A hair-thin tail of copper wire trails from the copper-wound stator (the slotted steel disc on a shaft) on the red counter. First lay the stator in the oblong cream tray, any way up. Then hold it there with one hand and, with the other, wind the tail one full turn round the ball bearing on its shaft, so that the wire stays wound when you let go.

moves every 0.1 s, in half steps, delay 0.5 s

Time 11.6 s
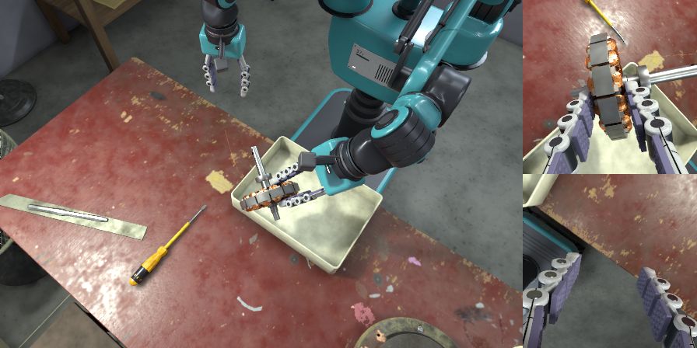C562 R480661393500600500402500520060e541558469 L512656323441580508465466587031e606568400

L558504541537470510500
L559506539537472510500
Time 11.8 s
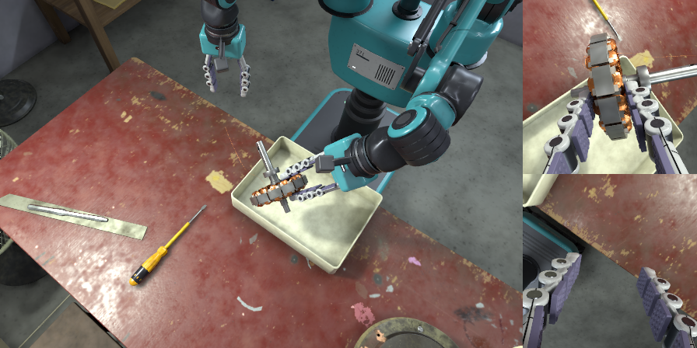C562 R480661393500600500402500520060e541558469 L517657326438578511458456579031e609566402

L557510536535472508500
L554516535535472510500
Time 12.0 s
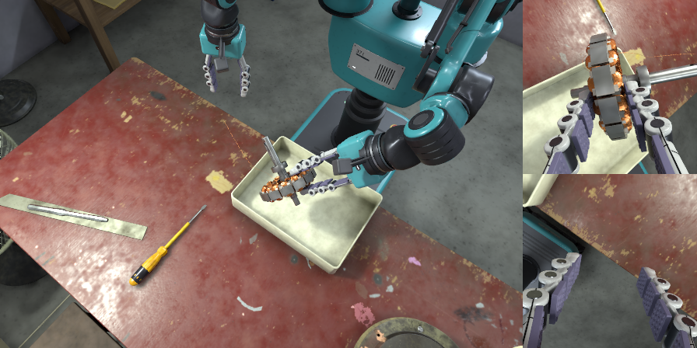C562 R480661393500600500402500520060e541558469 L522658330435575513453447570031e611564403

L544530532533472509500
R501496503 L536540525531476508500
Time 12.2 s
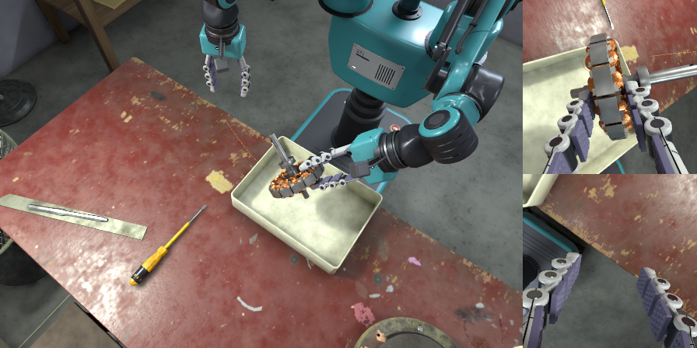C562 R480661393500600500402500520060e541558469 L527658333432572514448439559031e614563404

L524542517525480506500
L516536510517486506500
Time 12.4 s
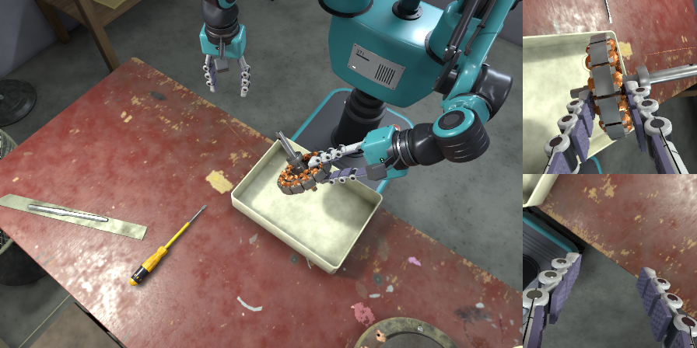C562 R480661393500600500402500520060e541558469 L532660336429569516444432547031e616562405

L508520507509492505500
hold
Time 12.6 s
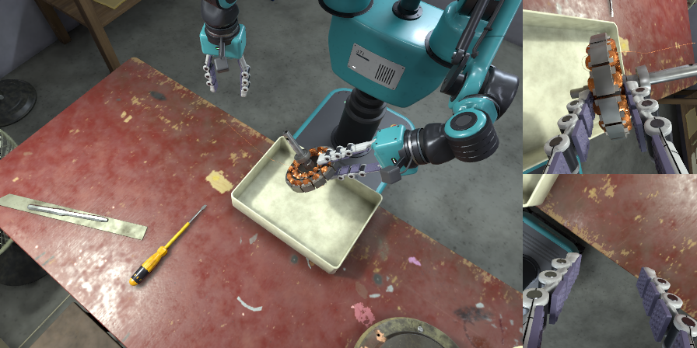C562 R480661393500600500402500520060e541558469 L537662339426566517442426535031e618561405

hold
hold
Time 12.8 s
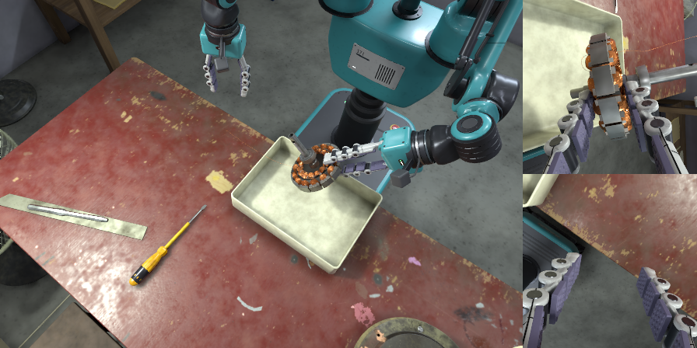C562 R480661393500600500402500520060e541558469 L540667342423562517441421520031e619563402

hold
hold
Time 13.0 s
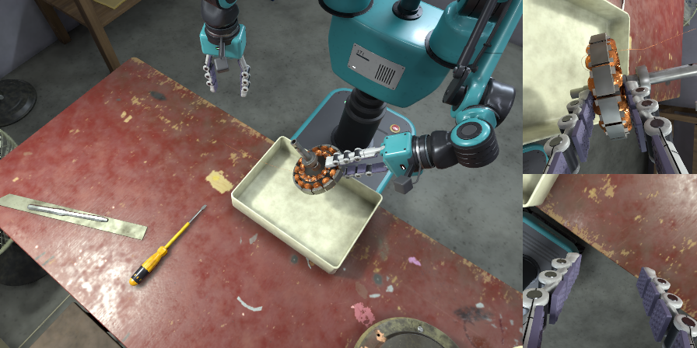C562 R480661393500600500402500520060e541558469 L541670343422561516441420514031e618564400

hold
hold
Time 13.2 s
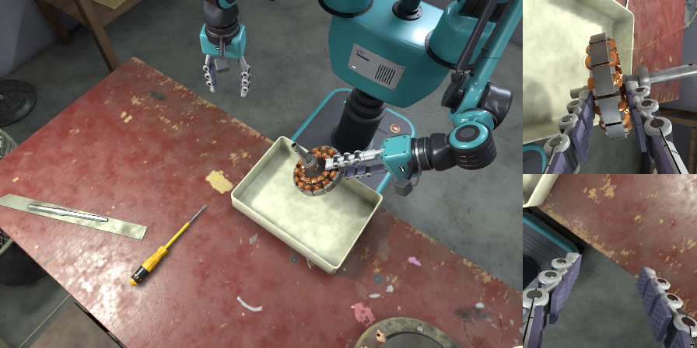C562 R480661393500600500402500520060e541558469 L542672343422560516441420513031e618565399

hold
hold
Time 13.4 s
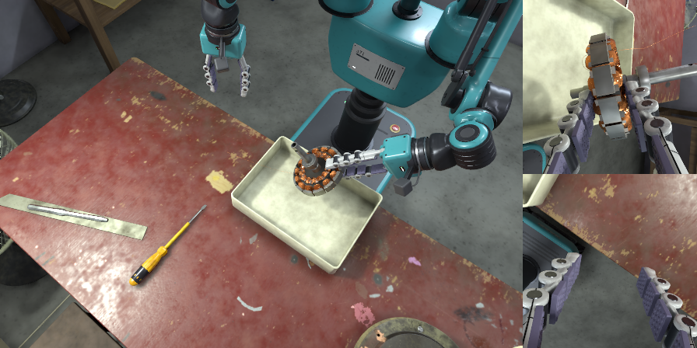C562 R480661393500600500402500520060e541558469 L542672343422560516441420513031e618565399

hold
hold
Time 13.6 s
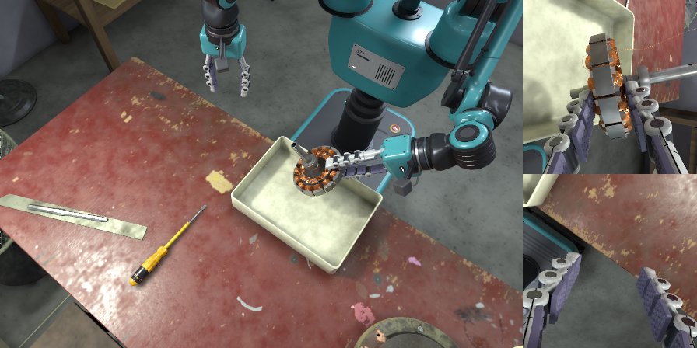C562 R480661393500600500402500520060e541558469 L542672343422560516441420513031e618565399

hold
hold
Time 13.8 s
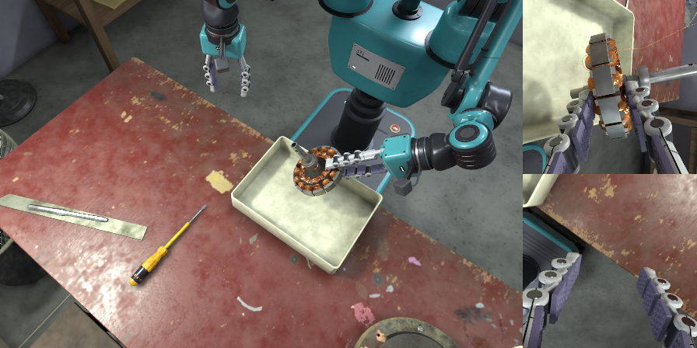C562 R480661393500600500402500520060e541558469 L542672343422560516441420513031e618565399

hold
hold
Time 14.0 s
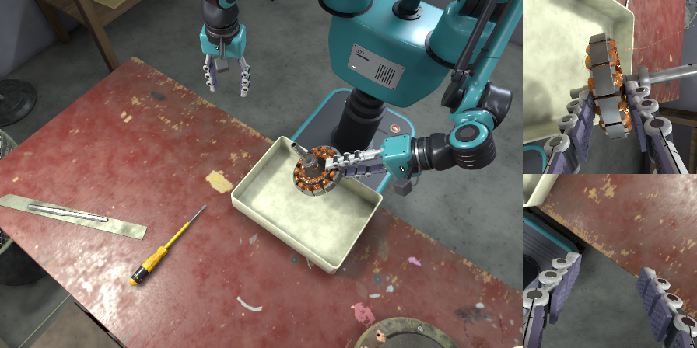C562 R480661393500600500402500520060e541558469 L542672343422560516441420513031e618565399

hold
hold
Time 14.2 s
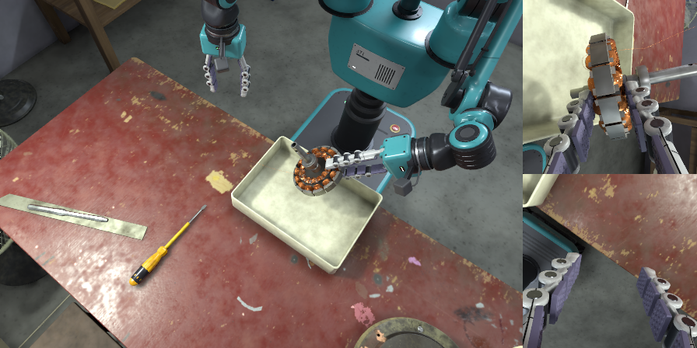C562 R480661393500600500402500520060e541558469 L542672343422560516441420513031e618565399

R502496501500500500506 L504492501
R501494496497496501500 L504504501
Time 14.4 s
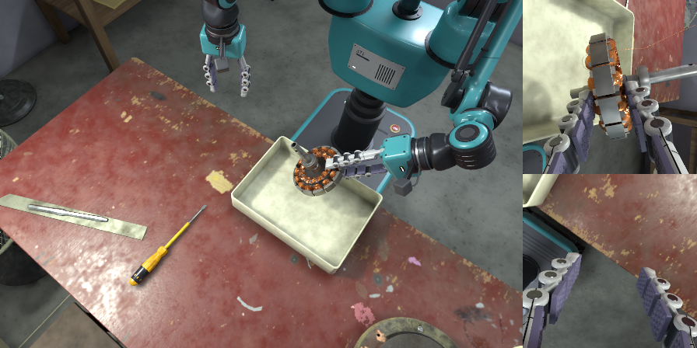C562 R480661393500600500402500520060e541558469 L542672343422560516441420513031e618565399

R500492487497492501500 L504516499
R501490479496486501500 L505534497
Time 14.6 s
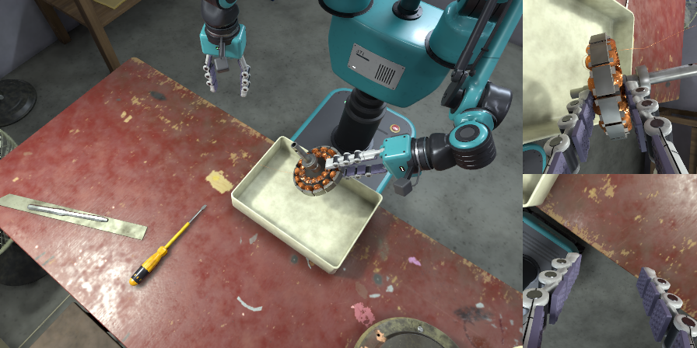C562 R480661393500600500402500520060e541558469 L542672343422560516441420513031e618565399

R499488472494482500500 L506546494
R499486466494480500500 L506554494
R498484461491476501500 L508552496501500503500
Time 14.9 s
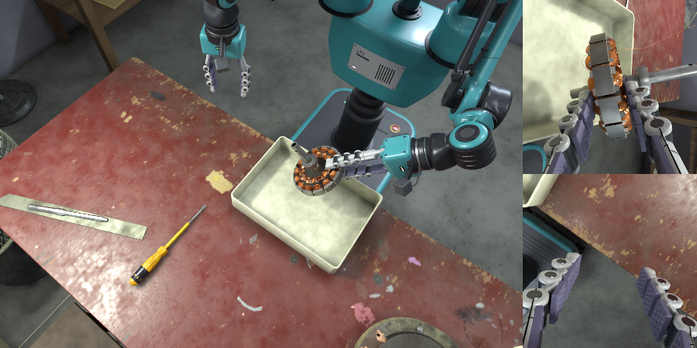C562 R480661393500600500402500520060e541558469 L542672343422560516441420513031e618565399

R500484458491474501500 L504540499
R500484458491474501500 L504528501
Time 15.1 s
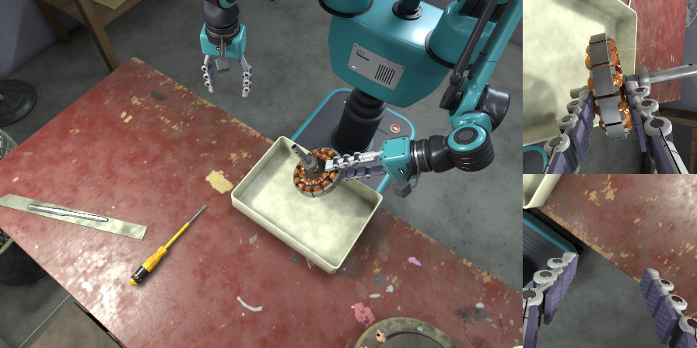C562 R480661392500600499402500517066e541558469 L542674343422560516441420513031e618566398

R498484455491474501500 L503516503
R498482455489474501500 L501514503501500503516
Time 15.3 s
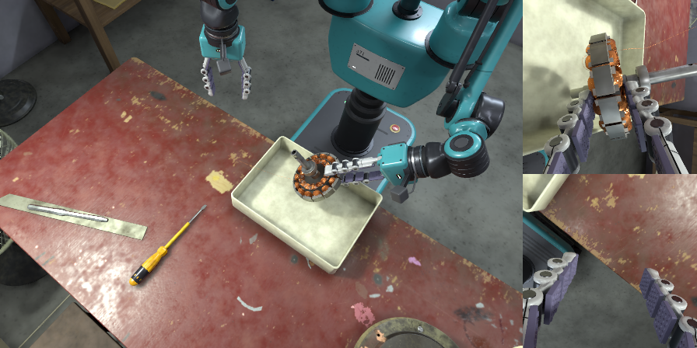C562 R480660389500600497401500512066e541558468 L542679342422560516441420513031e617568395

R498482455489472501500
R500482456489472501500
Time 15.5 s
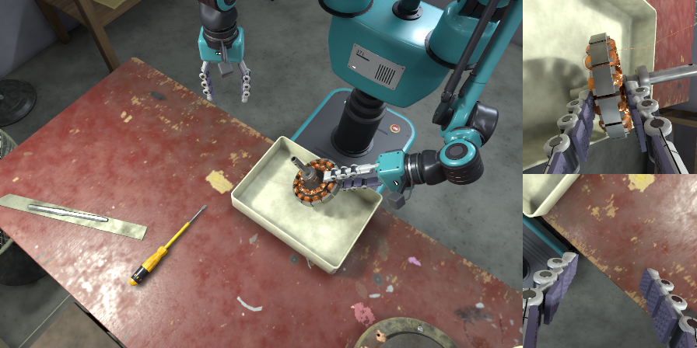C562 R479659385500600495400500504066e540559467 L543685341422560516441420513031e615572391

R498484455491472501500
R498486455491474501500
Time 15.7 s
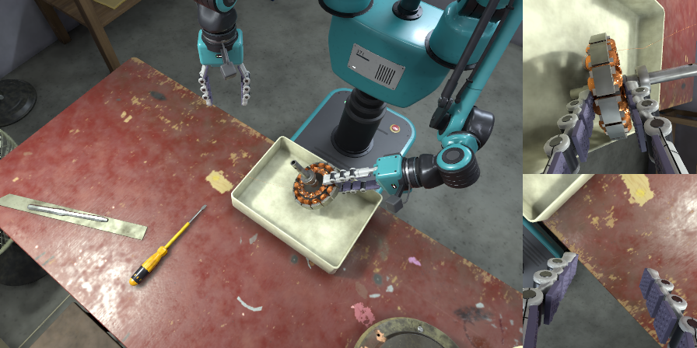C562 R479658381500600493400500496066e540559466 L543688341422560516441420513031e615574388

R498486455491474501500
R498484455491474501500
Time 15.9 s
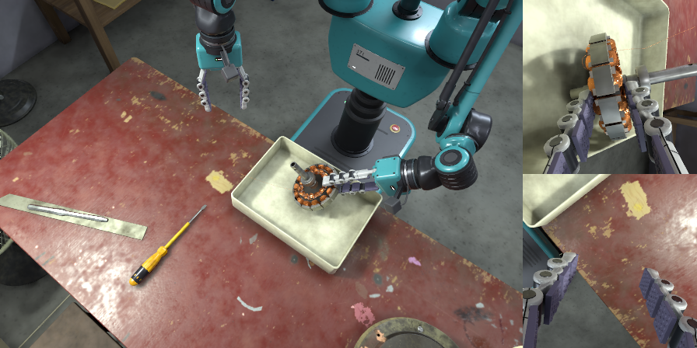C562 R479657377501599490401499488066e539560465 L543689341422560516441420512032e614576387

R498486457489472501500
R500490458489472501500
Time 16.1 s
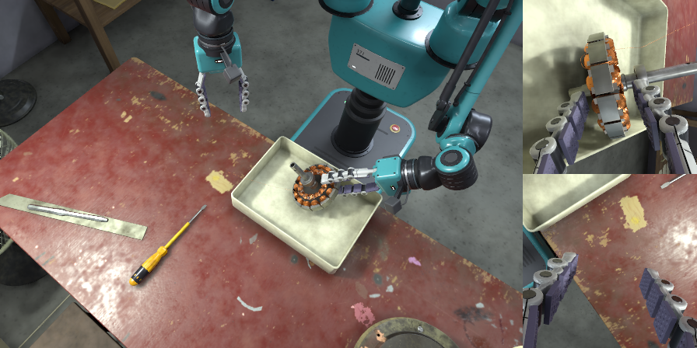C562 R479655371502599487403499477066e538562462 L543689342421559516442420512047e614576387

R500496462489474501500
R501498465491474501500
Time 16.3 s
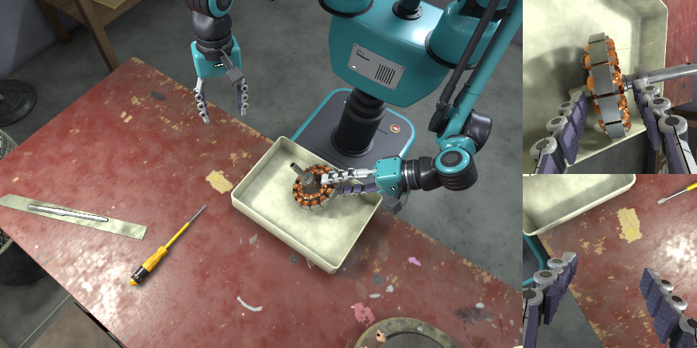C562 R479654368502599485404498471066e538562461 L543689341421559516442419512047e614576386

R502504469491474501500
R503512472490472503500
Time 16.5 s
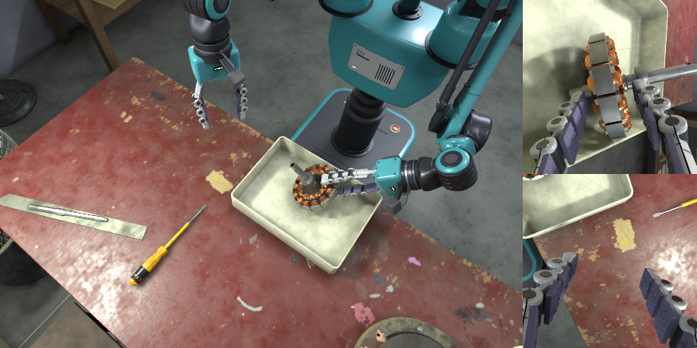C562 R478653364503598483407497464066e537564460 L543689341421559516442419512047e614576386

R504522476489474501500
R506528483491474501500 L501498503500500500460
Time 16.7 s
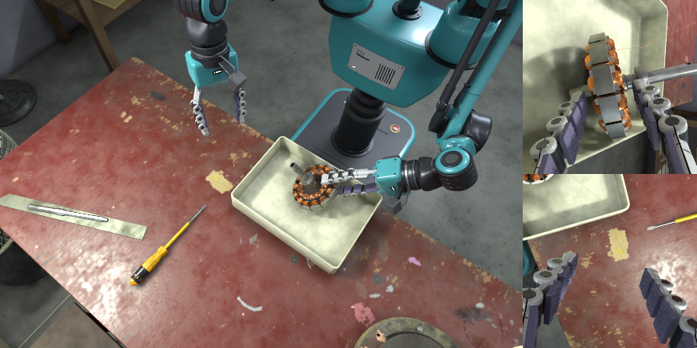C562 R478653360505598480410496456066e536565458 L543689341421559516442419512047e614576386

R504530489491476501500 L501498503500500500460
R505528491493480502500 L499496502499500502460
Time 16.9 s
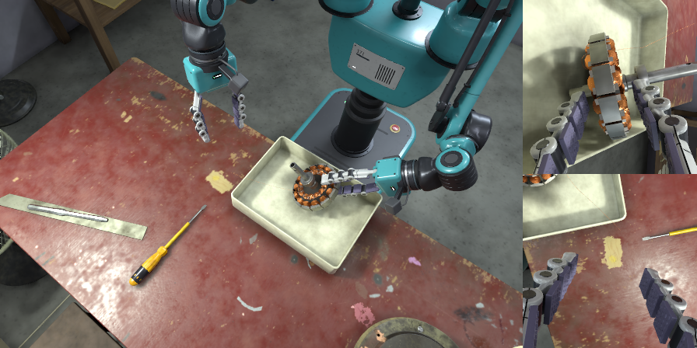C562 R478653356507597478415494447066e534567456 L543689341421559516442419512047e614576386

R504522495494484500500 L500496500499500502468
R504516495496488501500
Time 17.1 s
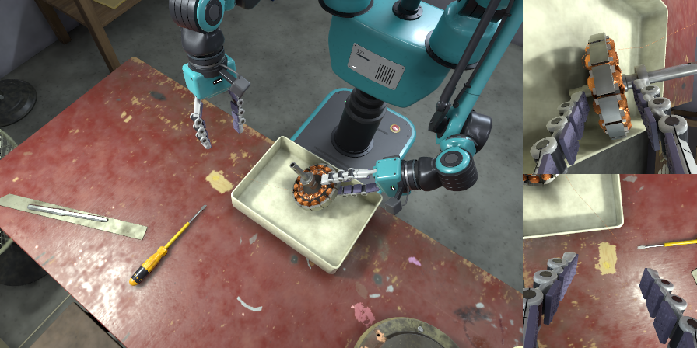C562 R479655354508597475420491440066e533568454 L543689341421559516442419512047e614576386

R503508499
hold
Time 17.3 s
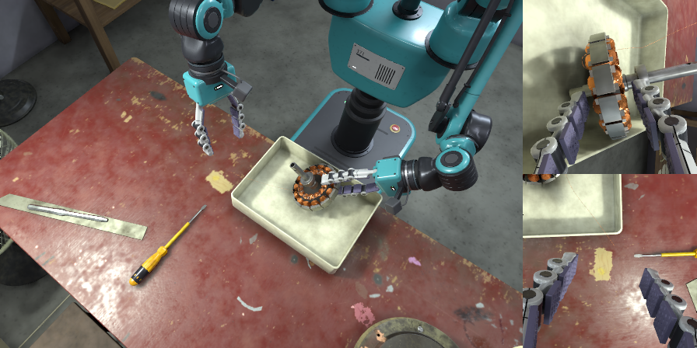C562 R479657353509596474424490436066e533569454 L543689342421559516442419512041e614576386

hold
hold
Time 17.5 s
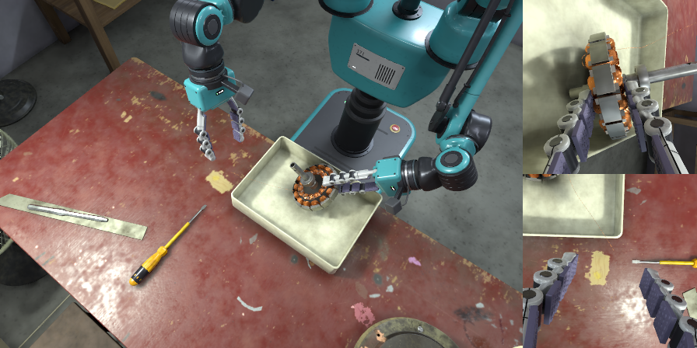C562 R479660352510596473428488432066e532570453 L543689342421559516442419512031e614576386

R499500497508488496497
R499504491516476495500
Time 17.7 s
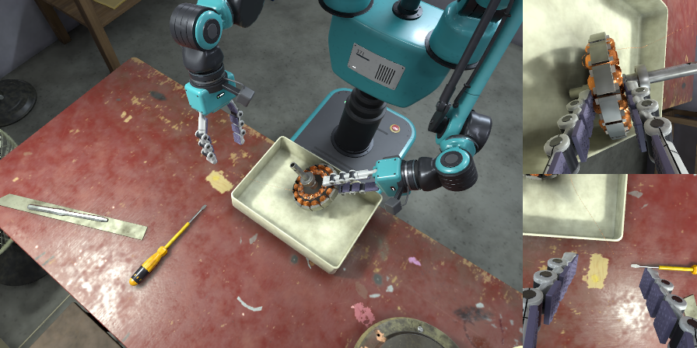C562 R479662351511595472431487429066e532570452 L543689342421559517442419512031e614576386

R498508482526462492500
R499510478533454490500
R499510478531454489500
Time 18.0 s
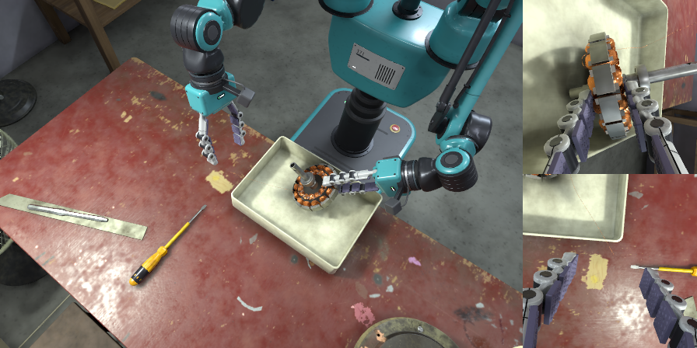C562 R480662351511595472431487429066e532571452 L543689341421559517442419512031e614576386

R499508485528462493500
R499506489523468495500
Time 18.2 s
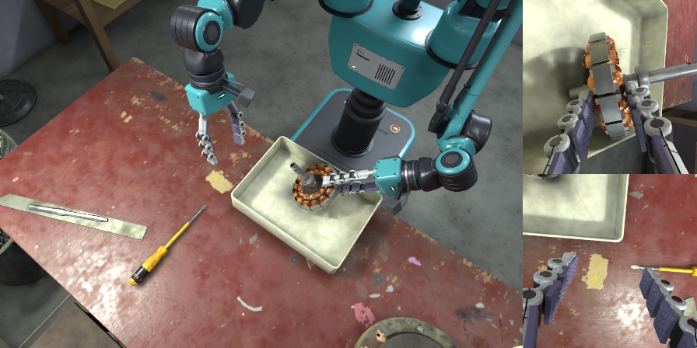C562 R479662351513596474433490426066e530574449 L543689342421559517442419512031e614577386

R501504492521470494500
R503504497515478494500
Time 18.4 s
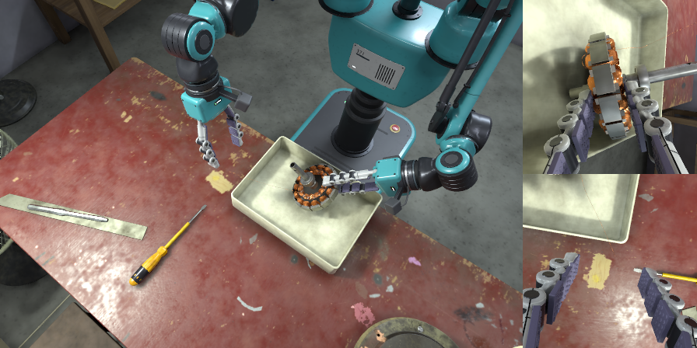C562 R479663349517597481440495420063e528577447 L543689341421559517442419512031e614577386

R504504501508488496500
R504500506
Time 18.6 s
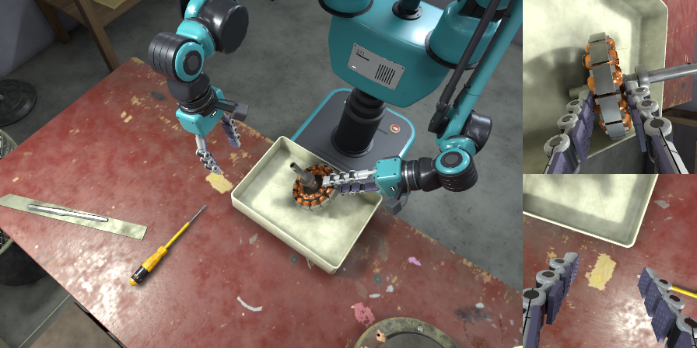C562 R479664347523597497455508411063e523592436 L543689341421559517442419512031e614576386

hold
hold
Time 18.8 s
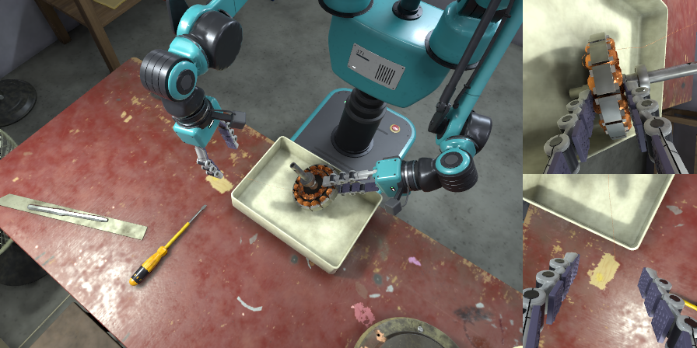C562 R478665346524597504462513409063e522597433 L543689341421559517442419512031e614576386

hold
hold
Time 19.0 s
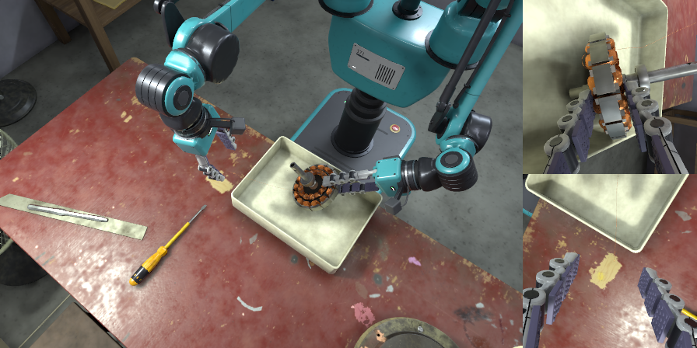C562 R479665345525596512470519407063e520611428 L543689341421559517442419512031e614576386

hold
hold
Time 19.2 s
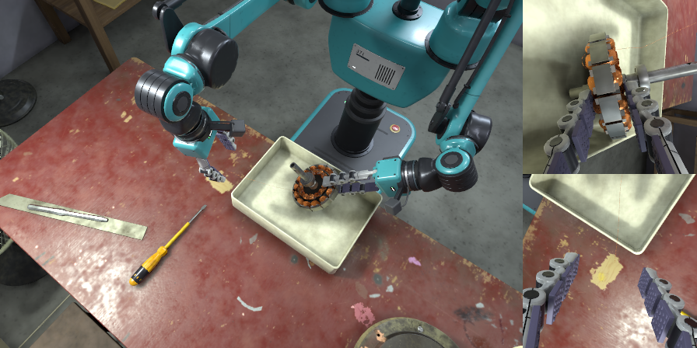C562 R479666345526596513471520406063e520615427 L543689341421559517442419512031e614576386

R503498510
hold
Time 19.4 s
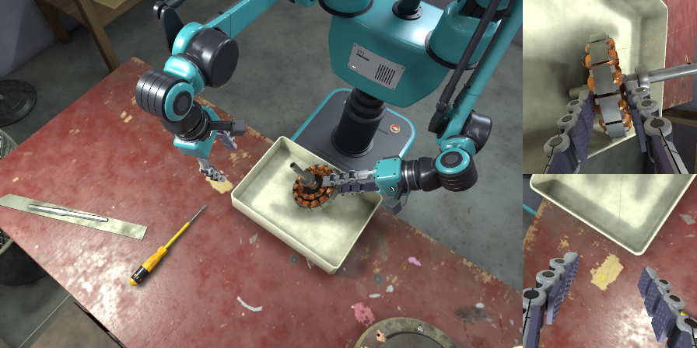C562 R479666345526596513471520406063e520615427 L543689341421559517442419512031e614576386

hold
hold
R503498505500498500481
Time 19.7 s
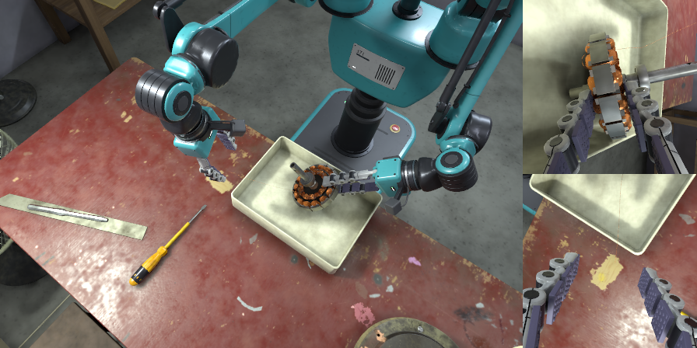C562 R479666345526596513471520406063e520615427 L543689341421559517442419512031e614576386

R501500504496494499500
R501502504491488497500
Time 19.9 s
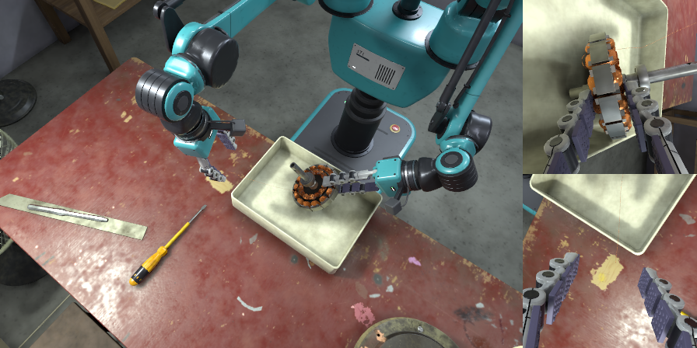C562 R479666345526596513471520406063e520613427 L543689341421559517442419512031e614576386

R501504504484480492500
R501508504479474489500
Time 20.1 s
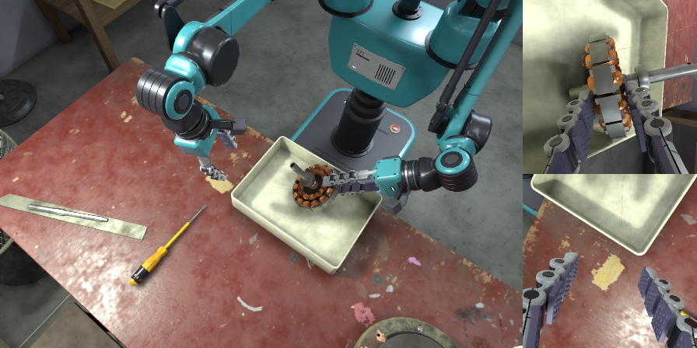C562 R479666345526596513471520406063e520611428 L543689341421559517442419512031e614576386

R499510504477470488500
R499510502475468485500
